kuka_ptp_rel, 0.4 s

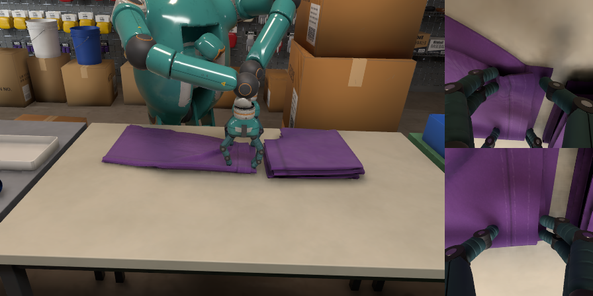R joints 80 36 -78 68 84 -77 -5, 545 -125 28, 1 0 -100, 58 81 1, 57, tips 0 -38 145, 12 37 147, -12 37 147. L joints 111 20 -121 87 -69 38 131, 434 -36 26, 4 -11 -99, 58 81 -7, 57, tips 0 38 145, 12 -36 146, -12 -36 146. Torso joints 486. Base. Camera 1245 -699 533, -72 52 -46, 57 82 3

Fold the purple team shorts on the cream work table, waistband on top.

R: PTP_REL {A1 -0.45, A2 -0.42, A3 -0.11, A4 -0.55, A5 -0.34, A6 0.45, A7 -0.19}
R: GRIP(57.7)
L: PTP_REL {A1 -0.51, A2 -0.50, A3 -0.18, A4 -0.62, A5 -0.18, A6 -0.22, A7 0.00}
L: GRIP(57.5)
